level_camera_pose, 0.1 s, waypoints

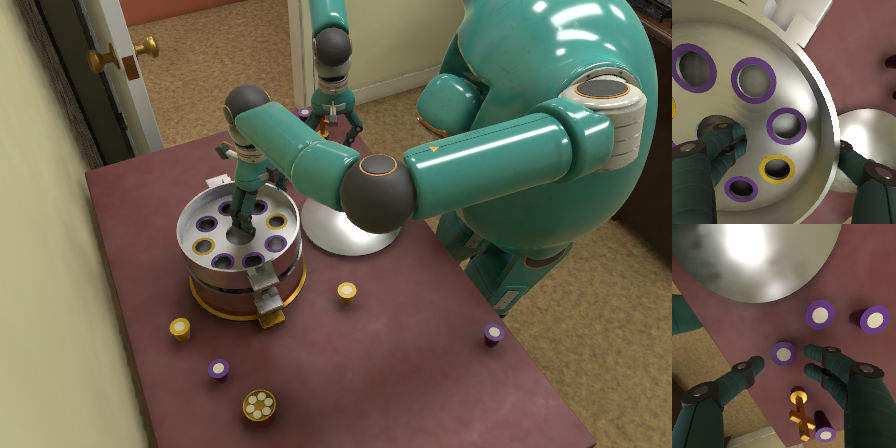R -8 817 949, 0 100 0, -100 0 -6, 42, tips 0 -30 146, 12 29 147, -12 30 147. L -135 766 696, 0 100 0, 57 0 82, 74, tips 0 48 145, 12 -43 146, -12 -43 146. Base. Camera 1680, 0 75 66, 100 0 0
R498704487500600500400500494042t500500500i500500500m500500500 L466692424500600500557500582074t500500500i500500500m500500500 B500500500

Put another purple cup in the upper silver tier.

L466691424500600499557501582059t500466493i500527495m500528494
